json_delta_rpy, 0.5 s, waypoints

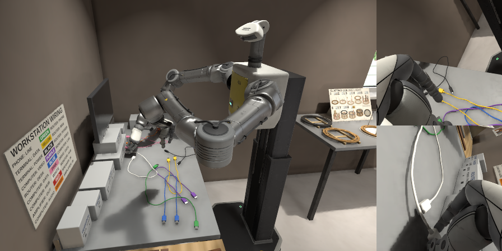R 718 -243 35, 54 4 -84, -1 100 4, 5, tips 16 37 134, 16 67 136, 7 49 67, -11 47 60. L 486 118 283, 8 -6 -100, 57 82 0, 19, tips 15 -26 134, 16 -76 135, 7 -47 80, -11 -43 71. Base. Camera 508 990 776, -13 -90 -42, -99 13 1

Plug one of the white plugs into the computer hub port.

{"right": {"position": {"x": 2.3, "y": 0.5, "z": 1.4}, "rotation": {"roll": -1.6, "pitch": -0.8, "yaw": 0.0}, "grip": 0.00, "thumb": {"thumb_x": 2.1, "thumb_y": 13.5, "thumb_z": -4.1}, "index": {"index_x": 2.0, "index_y": -14.5, "index_z": -4.3}, "middle": {"middle_x": -0.1, "middle_y": -0.4, "middle_z": 0.5}, "ring": {"ring_x": 0.0, "ring_y": -0.6, "ring_z": 0.4}}, "left": {"position": {"x": 0.2, "y": -0.2, "z": -0.1}, "thumb": {"thumb_x": 0.4, "thumb_y": 0.7, "thumb_z": 0.2}, "index": {"index_x": -0.5, "index_y": -0.1, "index_z": -0.1}, "middle": {"middle_x": -0.2, "middle_y": 0.1, "middle_z": -0.2}, "ring": {"ring_x": -0.2, "ring_y": 0.0, "ring_z": -0.5}}}
